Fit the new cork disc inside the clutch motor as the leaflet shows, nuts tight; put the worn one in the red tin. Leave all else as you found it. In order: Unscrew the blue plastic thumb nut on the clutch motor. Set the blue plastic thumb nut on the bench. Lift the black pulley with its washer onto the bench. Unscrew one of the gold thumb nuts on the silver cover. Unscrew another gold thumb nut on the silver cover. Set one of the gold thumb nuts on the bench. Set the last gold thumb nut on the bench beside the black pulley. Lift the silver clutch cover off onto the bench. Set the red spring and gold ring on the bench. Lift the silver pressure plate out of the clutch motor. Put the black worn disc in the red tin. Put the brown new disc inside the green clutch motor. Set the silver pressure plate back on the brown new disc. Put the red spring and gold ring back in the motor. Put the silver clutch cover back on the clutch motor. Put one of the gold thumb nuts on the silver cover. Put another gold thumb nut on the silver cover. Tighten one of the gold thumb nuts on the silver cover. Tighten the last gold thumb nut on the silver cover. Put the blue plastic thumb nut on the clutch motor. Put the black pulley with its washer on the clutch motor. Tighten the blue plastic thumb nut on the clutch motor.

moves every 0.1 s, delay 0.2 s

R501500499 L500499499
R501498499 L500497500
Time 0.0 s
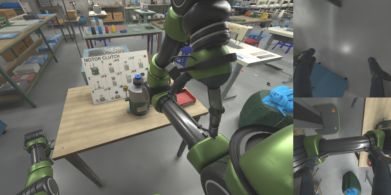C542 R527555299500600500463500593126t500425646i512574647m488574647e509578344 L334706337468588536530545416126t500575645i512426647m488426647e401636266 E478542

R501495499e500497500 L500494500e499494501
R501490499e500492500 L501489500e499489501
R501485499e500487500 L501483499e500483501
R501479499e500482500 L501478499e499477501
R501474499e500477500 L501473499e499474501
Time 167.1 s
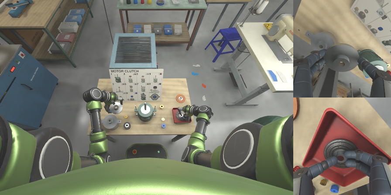C563 R572739326481598500569513429015t500481629i512513629m488514630e554654245 L443693328505600493582500558074t500546645i512456647m488453647e443653239 E500563

Rt500508496i500496498m500494497
R500499499500501500500t500500501i500499500m500499500
Rt500498500i500501500m500501500
Rt500497500i500503500m500503500
R500500499t500495500i500505500m500505500
Rt500492500i500511500m500510500
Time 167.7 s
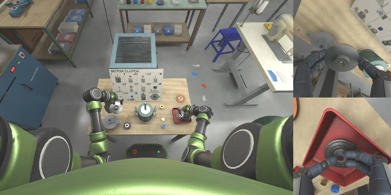C563 R572739326482598500568513428016t500481630i512513629m488514630e553654245 L443693328505600493582500558074t500546645i512456647m488453647e443653239 E500563

Rt500493500i500510501m500510500
R500497499t500496500i500508501
R500487499t500499500
R500475501500499500500
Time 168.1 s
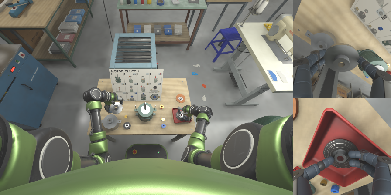C563 R572739326482598500568513428034t500473630i512523630m488523630e553654245 L443693328505600493582500558074t500546645i512456647m488453647e443653239 E500563

R501462508500499499500
R502457519500499498500
R505465536500499497500
R507479552500499496500
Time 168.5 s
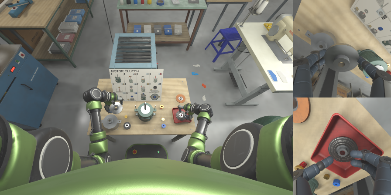C563 R572731328482598500569512428036t500472630i512525630m488526630e553654243 L443693328505600493582500558074t500546645i512456647m488453647e443653239 E500563

R508491563499499496500
R509497568499500496500
R509500568500500496500
R509503564500500496500
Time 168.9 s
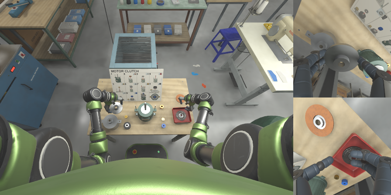C563 R575724345487599499570509429036t500472630i512526630m488526630e558653254 L443693328505600493582500558074t500546645i512456647m488453647e443653239 E500563

R506508549500500496500
R504511532
R502511517501500498500
R501508508
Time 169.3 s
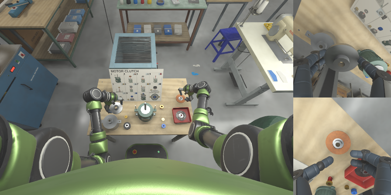C563 R578726364491600498570505429036t500472630i512526630m488526630e565648274 L443693328505600493582500558074t500546645i512456647m488453647e443653238 E500563

R501504504
R500502501
hold
hold
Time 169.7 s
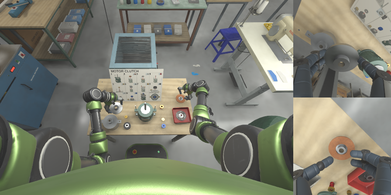C563 R578729368492600499570505429036t500472630i512526630m488526630e566645279 L443693328505600493582500558074t500546645i512456647m488453647e443653238 E500563

hold
R498505499
R496512498
R495518498
R496521498499500500500
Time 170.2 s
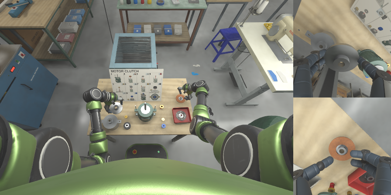C563 R578730368492600499570505429036t500472630i512526630m488526630e566645280 L443693328505600493582500558074t500546645i512456647m488453647e443653238 E500563

R497519498
R498516498
R499510499
R500506499
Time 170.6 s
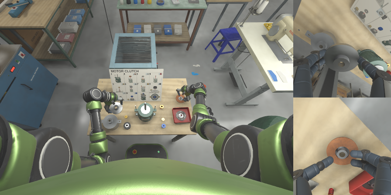C563 R577736368492600498570504429036t500472630i512526630m488526630e567643283 L443693328505600493582500558074t500546645i512456647m488453647e443653238 E500563

hold
hold
hold
hold
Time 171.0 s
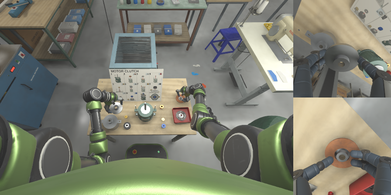C563 R577739368492600498570504429036t500472630i512526630m488526630e568642285 L443693328505600493582500558074t500546645i512456647m488453647e443653238 E500563

R500501499
R499503499
R499505499
R499506499501500500500
R500506498 Li500519497m500522497
R500505498
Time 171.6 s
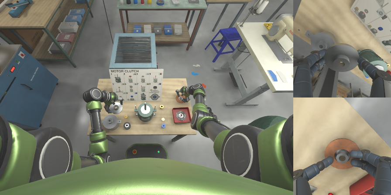C563 R577740368492600498570504429036t500472630i512526630m488526630e568642286 L443693328505600493582500558074t500546645i512456647m488453647e443653238 E500563

R500498499t500501500
Ri500501502
hold
hold
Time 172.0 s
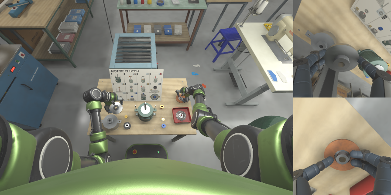C563 R577741368492600499570505429036t500473630i512525630m488526630e568642287 L443693328505600493582500558074t500546645i512456646m488453647e443653239 E500563

Ri500501501
hold
Rt500505500i500495501m500495501
R500500498i500495500
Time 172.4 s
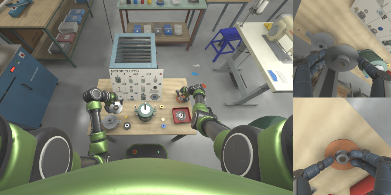C563 R577740368492600499570505429035t500473630i512525631m488526630e568642286 L443693328505600493582500558074t500546645i512456646m488453647e443653238 E500563

Rt500505500i500498500m500495500
Rt500505500i500502500m500495500
Rt500500499m500495500
Rt500499500m500495500
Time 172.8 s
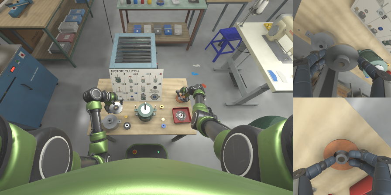C563 R577740368492600499570505429027t500478630i512522631m488521631e568642286 L443693328505600493582500558074t500546645i512456646m488453647e443653238 E500563

R500501498m500495500
Rt500503499i500499500m500498499
R500501499t500511495i500493498m500494497
Rt500517490i500488496m500490494
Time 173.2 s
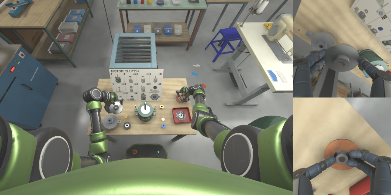C563 R577741368492600499570505429025t500478630i512523630m488516631e568642286 L443693328505600493582500558074t500546645i512456646m488453647e443653238 E500563

Rt500518488i500487494m500487492
Rt500516491i500490496m500483491
Rm500484492
R499502499
hold
R499502498
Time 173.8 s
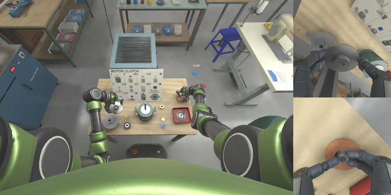C563 R577741368492600499570505429016t500485626i512518629m488518631e568642286 L443693328505600493582500558074t500546645i512456646m488453647e443653238 E500563

R500501498
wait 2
R500494498
R499486498
R499475499t500512493
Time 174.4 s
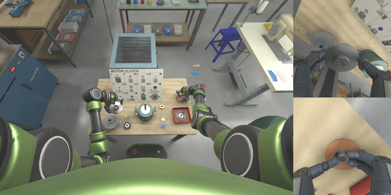C563 R577741368492600499570505429016t500485626i512518629m488518631e568642286 L443693328505600493582500558074t500546645i512456646m488453647e443653238 E500563

R500464500t500509495i500494497m500488493
R500451499500499500500
R500440499t500511494i500493497m500486493
R500433499t500513493i500492496m500485492
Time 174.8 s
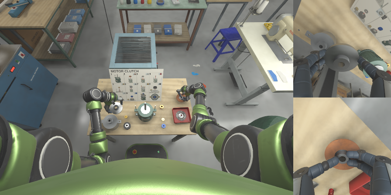C563 R577734367492600499570505429016t500485627i512517629m488517632e566644281 L443693328505600493582500558074t500546645i512456646m488453647e443653238 E500563

R500431499499499500500t500514491i500490495m500484491
R500430499
R498430499t500516490i500489495m500483490
R491432495500499500500
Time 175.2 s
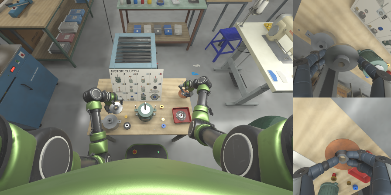C563 R577714368492600499571505430016t500485627i512517629m488517632e564647276 L443693328505600493582500558074t500546645i512456646m488453647e443653238 E500563

R482436491
R467448483500498500500
R454461477
R444476472
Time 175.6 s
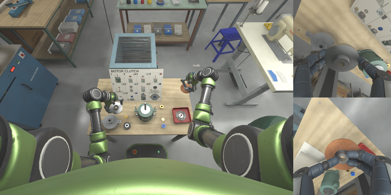C563 R574692367492600499572504431015t500485627i512517629m488517632e563648274 L443693328505600493582500558074t500546645i512456646m488453647e443653238 E500563

R440484470499499501500
R438489470
R438490470500499501500
R438491469
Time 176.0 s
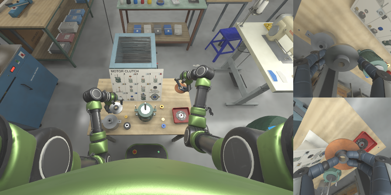C563 R558681359493600498573504432015t500485627i512517629m488517632e558650267 L443693328505600493582500558074t500546645i512456646m488453647e443653238 E500563

R438491469500499500500
R438491469
R438491469499498501500
R438491469
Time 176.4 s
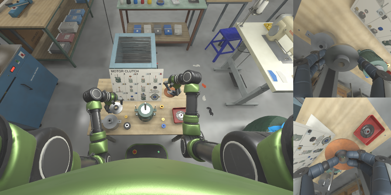C563 R537678350493600498573504432015t500485627i512517629m488517632e553653257 L443693328505600493582500558074t500546645i512456646m488453647e443653238 E500563

R438492469
R438494469500499501500
R440497470
R453501476
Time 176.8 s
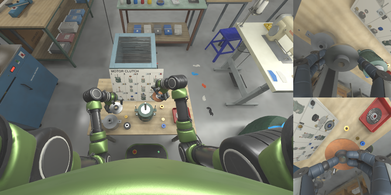C563 R516676340492600497574504433015t500485627i512517629m488517632e551653251 L443693328505600493582500558074t500546645i512456646m488453647e444653239 E500563

R467504483500499500500
R481505490
R490504493
R495502496
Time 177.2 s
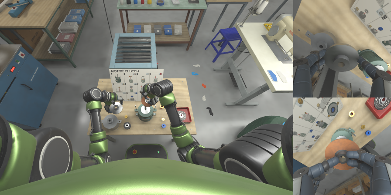C563 R499676332492600497575504434015t500485627i512517629m488517632e550653249 L444693328505600493582500558074t500546645i512456646m488453647e444653239 E500563

R498501497500500501500
hold
hold
hold
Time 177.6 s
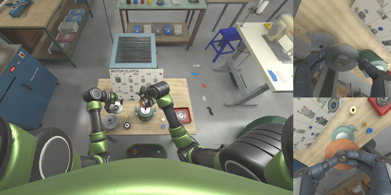C563 R496677330492600497575504434015t500485627i512517629m488517632e550653249 L443693328505600493582500558074t500546645i512456646m488453647e444653239 E500563

hold
R500501499501500501500
R500504500502500502500
R500506500503500502500
R501506500503500502500
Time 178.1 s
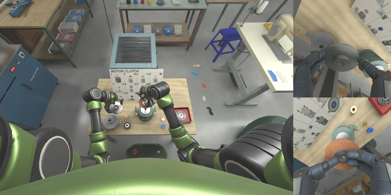C563 R496678330492600498575505434015t500485627i512517629m488517632e550653248 L444693328505600493582500558074t500546645i512456646m488453647e444653238 E500563

R501506500
R501506500
R500506499t500516489m500483491
R500506499
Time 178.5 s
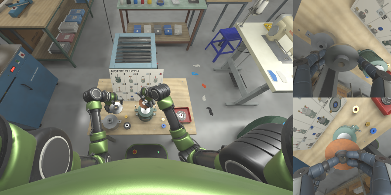C563 R496680331490599500575508434015t500485627i512517629m488517632e551654246 L443693328505600493582500558074t500546645i512456646m488453647e444653239 E500563

R500506499
R501507499
R501507498
R501507498
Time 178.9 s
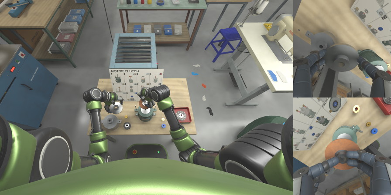C563 R496682331490599500575508435015t500485627i512517629m488517632e552654245 L444693328505600493582500558074t500546645i512456646m488453647e444653239 E500563

R500506499
R500506499
R500506499
hold
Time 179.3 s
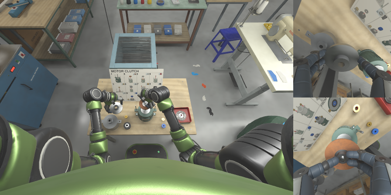C563 R496685331490599500575508434015t500485627i512517629m488517632e552654245 L443693328505600493582500558074t500546645i512456646m488453647e444653239 E500563

R500502499
hold
hold
R501499499
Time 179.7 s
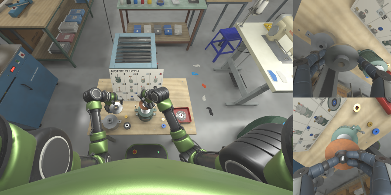C563 R496686331490599500575508434015t500485627i512517629m488517632e552654244 L444693328505600493582500558074t500546645i512456646m488453647e444653239 E500563

hold
R501502499500502501500t500514490i500491496m500485492
R501511499497505504500t500513492i500492497m500486493
R501521499494508507500t500512493i500493497m500487494
R502528499492509509500t500511494i500494497m500488494
R502532499491510509500t500510494
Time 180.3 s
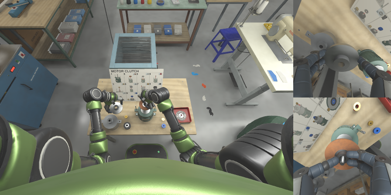C563 R496689331487599499573509432015t500485627i512517630m488517632e553654244 L444693328505600493582500558074t500546645i512456646m488453647e444653239 E500563

R501533499492510509500i500495497
R501533499493509508500t500509495
R501531499495506506500i500495498m500489495
R501527499
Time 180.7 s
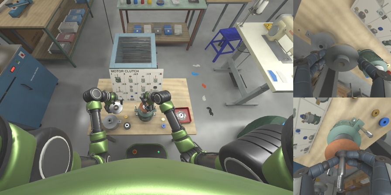C563 R496699331477597491564509424015t500485627i512518629m488517632e553654243 L443693328505600493582500558074t500546645i512456646m488453647e443653239 E500563

R500521499
R500515499
R500512499
R500509499
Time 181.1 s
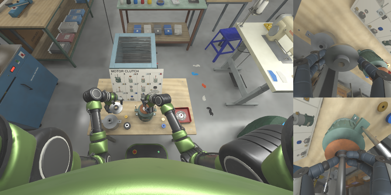C563 R496708331472595489561508421015t500485627i512517629m488517633e553654242 L443693328505600493582500558074t500546645i512456646m488453647e444653239 E500563

hold
R500502499
hold
hold
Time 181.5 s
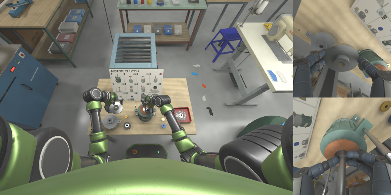C563 R496711331472596489561508421015t500485627i512517629m488517633e553654243 L443693328505600493582500558074t500546645i512456646m488453647e444653239 E500563

R501499499
Ri500496499
hold
hold
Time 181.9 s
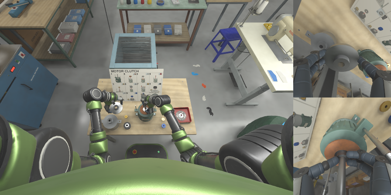C563 R496711331473596489561508421015t500485627i512517629m488517633e553654243 L443693328505600493582500558074t500546645i512456646m488453647e443653239 E500563

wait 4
R500500499500501500500t500507496i500497500m500492496
R500501499t500503498i500499500m500497498
Rt500499500i500501500m500501500
R500501499t500498500i500502500m500502500
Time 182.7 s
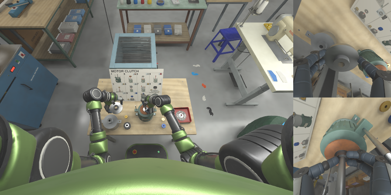C563 R496711331473596489560508421015t500485627i512517629m488517633e553654243 L444693328505600493582500558074t500546645i512456646m488453647e444653239 E500563

Rt500496500i500504500m500504500
Rt500495500i500506501m500505500
Rt500491501i500511502m500509499
Rt500493502i500512503m500507499
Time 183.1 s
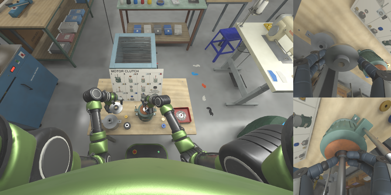C563 R496711331473596489560508420020t500482627i512519628m488519632e553654243 L443693328505600493582500558074t500546645i512456646m488453647e444653239 E500563

Rt500495502i500512503m500504499
R501499499t500497501i500511503m500501499
R501491498
R501480498i500508503
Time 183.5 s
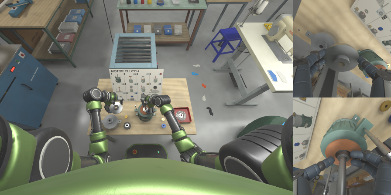C563 R496711331473596489560508420035t500474629i512527628m488526631e553654243 L444693328505600493582500558074t500546645i512456646m488453647e444653239 E500563

R500467498501498501500i500504502
R500457499500496501500i500495500
R500447499500492500500i500492499
R500439499500490500500
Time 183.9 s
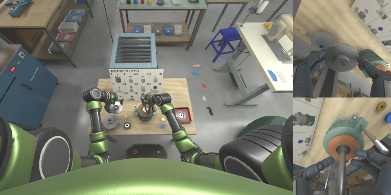C563 R496704331472596489561509421040t500473629i512534632m488526631e553654242 L443693328505600493582500558074t500546645i512456646m488453647e443653239 E500563

R500434499500488500500
R503435499500488499500i500498500
R516447501501490497500
R532464502503493495500
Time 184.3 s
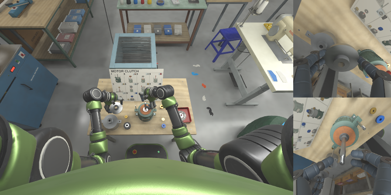C563 R496684331474596487569509428037t500473629i512527631m488526631e552654246 L444693328505600493582500558074t500546645i512456646m488453647e444653239 E500563

R549486503504495494500
R560501504504497494500
R565510504504497494500
R567513504504497494500
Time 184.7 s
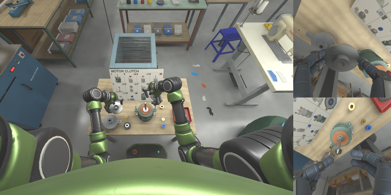C563 R507673332480597488575508435036t500473629i512526631m488526631e551653250 L444693328505600493582500558074t500546645i512456646m488453647e444653238 E500563

R566514505504497494500
R565517505504497493500
R561524505504497493500
R556533504505497492500
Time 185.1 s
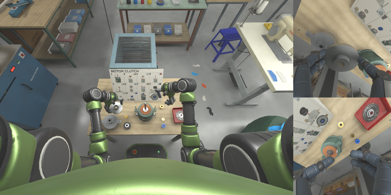C563 R529678334486599492578506437036t500473629i512526631m488526631e552654247 L443693328505600493582500558074t500546645i512456646m488453647e443653239 E500563

R542545502505497492500
R528554501505497493500
R514552500504497494500
R506544499504498495500
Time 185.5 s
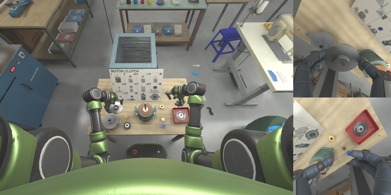C563 R546689335494600497580503440036t500473629i512526631m488526631e553654244 L443693328505600493582500558074t500546645i512456646m488453647e443653239 E500563

R502528499
R500515499
R500506499
hold
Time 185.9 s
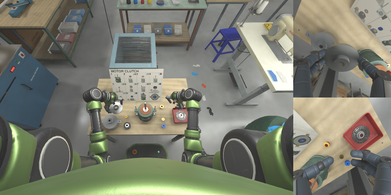C563 R549703336499600500582501442036t500473629i512526631m488526631e552654240 L443693328505600493582500558074t500546645i512456646m488453647e443653239 E500563

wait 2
Rt500500501
Rt500494506i500505505m500505505
R500499499t500479515i500520514m500520514
Rt500463516i500537516m500537516
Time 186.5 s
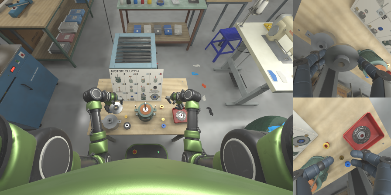C563 R549704336499600500582501442037t500473630i512526631m488526631e552654240 L443693328505600493582500558074t500546645i512456646m488453647e443653239 E500563

Rt500463510i500540510m500540510
Rm500527502
Rt500486499i500512499m500512499
Rt500494499
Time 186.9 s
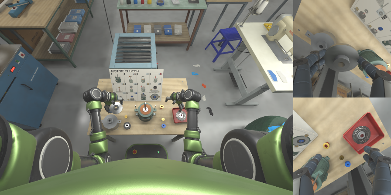C563 R549704336499600500582501442116t500434647i512567648m488567648e552654240 L443693328505600493582500558074t500546645i512456646m488453647e443653239 E500563

hold
Rt500504500i500497500m500496500 L500497499
Rt500512500i500489500m500488500 L502488499
Ri500489500 L506477499500499500500
Rt500510499i500490499m500490499 L518467500500498500500
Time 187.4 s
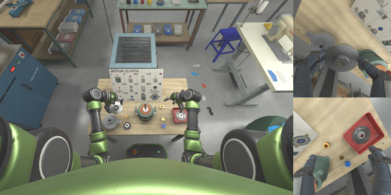C563 R549704336499600500582501442126t500426646i512572647m488572647e552654240 L443693328505600493582500558074t500546645i512456646m488453647e443653239 E500563

Rt500510499i500490499m500490499 L532463501500497500500
Rt500510500i500490500m500489500 L545466502500497500500
Rt500511500i500488500m500488500 L554472503500497500500
Rt500512500i500488500m500488500 L558477504
